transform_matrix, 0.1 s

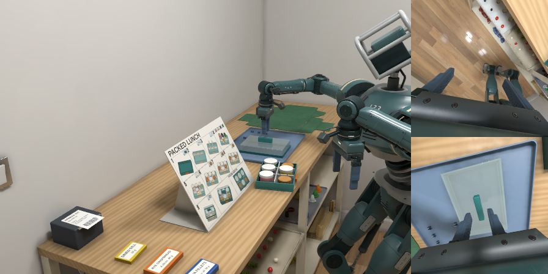R 383 -454 106, 0 -2 -100, 51 86 -2, 36. L 337 328 220, 0 0 -100, 0 -100 0, 110. Base. Camera 841 1389 751, -8 -94 -34, -99 10 -3
right matrix: -0.858 0.513 -0.004 0.383 0.513 0.858 -0.017 -0.454 -0.005 -0.017 -1.000 0.106; gripper: 0.036
left matrix: 1.000 -0.001 0.001 0.337 -0.001 -1.000 -0.005 0.328 0.001 0.005 -1.000 0.220; gripper: 0.110
base: 0.000 0.000 0.000

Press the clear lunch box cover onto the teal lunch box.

right matrix: -0.858 0.514 -0.003 0.383 0.514 0.858 -0.018 -0.455 -0.006 -0.017 -1.000 0.091
